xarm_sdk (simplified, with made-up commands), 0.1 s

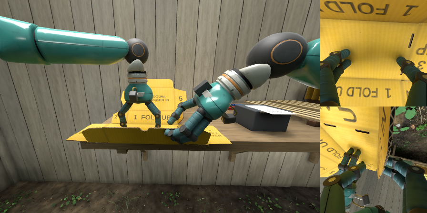R 452 -13 56, 22 71 -67, -95 -1 -32, 31, tips 0 -24 144, 12 25 146, -12 25 145. L 526 90 19, 0 -1 -100, -1 100 -1, 94, tips 0 56 145, 12 -55 147, -12 -55 146. Base. Head 3 14. Camera 191 5 174, 97 5 -24, 5 -100 0
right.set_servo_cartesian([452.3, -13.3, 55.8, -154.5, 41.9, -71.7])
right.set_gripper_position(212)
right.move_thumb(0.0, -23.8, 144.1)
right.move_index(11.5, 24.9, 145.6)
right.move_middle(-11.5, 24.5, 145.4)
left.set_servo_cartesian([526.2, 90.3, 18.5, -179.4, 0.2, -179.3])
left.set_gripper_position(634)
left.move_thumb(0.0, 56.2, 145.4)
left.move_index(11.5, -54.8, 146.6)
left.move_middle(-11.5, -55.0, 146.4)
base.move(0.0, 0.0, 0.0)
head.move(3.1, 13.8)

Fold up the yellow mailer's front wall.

right.set_servo_cartesian([447.6, -34.4, 41.7, -158.2, 42.6, -74.2])
right.set_gripper_position(142)
right.move_thumb(0.0, -18.2, 143.5)
right.move_index(11.5, 18.9, 145.1)
right.move_middle(-11.5, 19.0, 145.1)
left.set_servo_cartesian([525.9, 91.8, 1.5, -179.3, 0.2, -179.5])
left.set_gripper_position(626)
left.move_thumb(0.0, 53.7, 146.4)
left.move_index(11.5, -58.4, 147.4)
left.move_middle(-11.5, -54.8, 146.5)
base.move(0.0, -0.1, 0.0)
